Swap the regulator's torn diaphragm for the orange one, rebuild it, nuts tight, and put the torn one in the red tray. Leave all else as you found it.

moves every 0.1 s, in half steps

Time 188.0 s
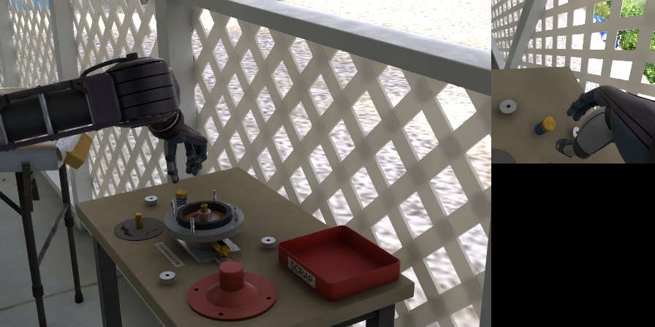C522 R466635575500600499559501581035t513516605i520563605m506563605r491534555l482533550e461571492

R488534523
hold
hold
R498498498
hold
R498510498
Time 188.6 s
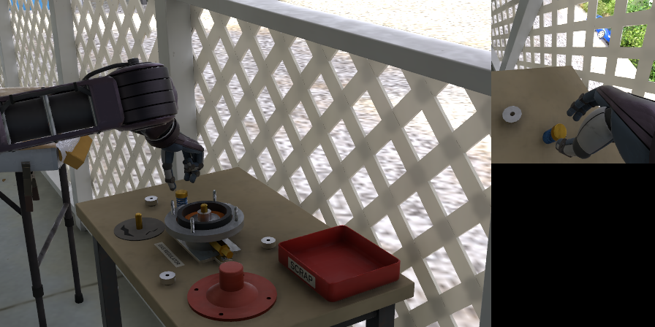C522 R465640578501600500561500579035t513516605i520563605m506563605r491534555l482533550e460574496

R498532498
R498550498
R500552498500500500500
R498538500
R498520500
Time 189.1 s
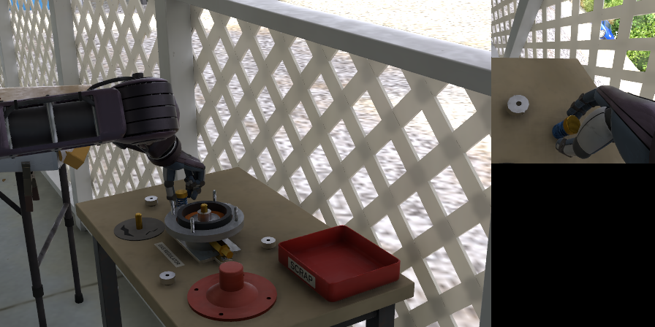C522 R465650578500600500561500579035t513516605i520563605m506563605r491534555l482533550e461580497

hold
hold
hold
Rt500506500i500496500m500495500
R496496499
Ri500496500m500495500
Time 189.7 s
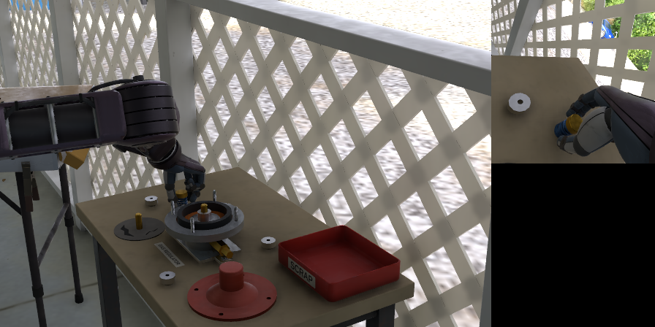C522 R465650578500600500561500579026t513520605i520559605m506559605r491534555l482533550e461580497

Rt500505500i500496500m500495500
Rt500504500i500496500m500495500
Rt500504500i500496500m500495500
Rt500504500i500496500m500495500
Rt499500500i500496500m500495500
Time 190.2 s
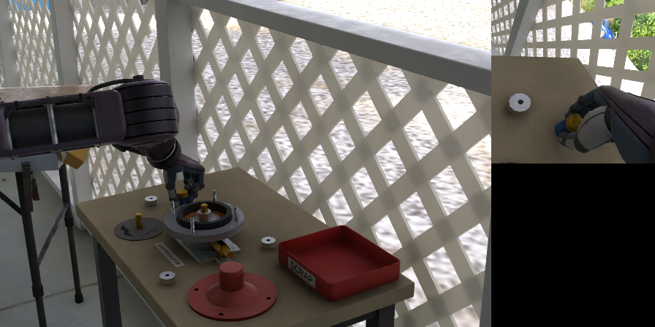C522 R465650578500600500561500579017t513524605i520555605m506553606r491534555l482533550e461580497

Rt500503499i500499500m499499499
Rt500508497i500498499m499498498r500500499l500500499
Rt501514496i499497499m499497498r500500497l501500498
Ri499495498m500495498
Rl501500498
